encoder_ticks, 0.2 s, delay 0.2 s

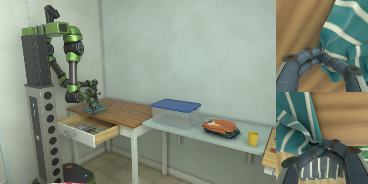R joints -26 -16 110 34 -66 104, 386 -27 834, 26 1 -97, 0 -100 -1, 0, tips 0 -5 141, 12 7 144, -12 7 144. L joints -2 22 67 22 -114 34, 572 162 827, 16 -2 -99, -86 -49 -13, 0, tips 0 5 141, 12 -9 144, -12 -8 144. Torso joints 694. Base. Camera -866 -1597 1400, 77 61 -20, 62 -79 -2
1753,1862,3299,2430,1302,3230,0,0,-5,141,12,7,144,-12,7,144,2023,2295,2814,2301,755,2436,0,0,5,141,12,-9,144,-12,-8,144,694,0,0,2048

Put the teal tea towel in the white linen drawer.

1779,1913,3227,2445,1264,3232,0,0,6,136,12,-4,139,-12,-3,139,2054,2284,2829,2340,776,2496,0,0,-10,133,12,6,138,-12,6,138,694,0,0,2048
